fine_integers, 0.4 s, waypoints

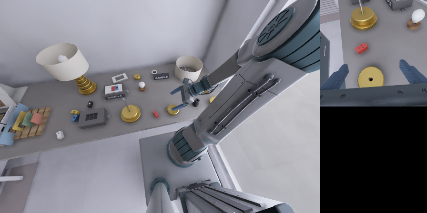R 341 -26 107, 15 71 -69, 98 -20 0, 110. Base. Head -12 59. Camera -10 135 657, 51 -11 -85, -21 -98 0
34099,-2575,10732,-19386,-15811,-8361,11000,0,0,0,-2162,10241

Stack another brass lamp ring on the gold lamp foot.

32571,-14415,11357,-23446,-11535,-9873,11000,2,0,-2,-2178,10212
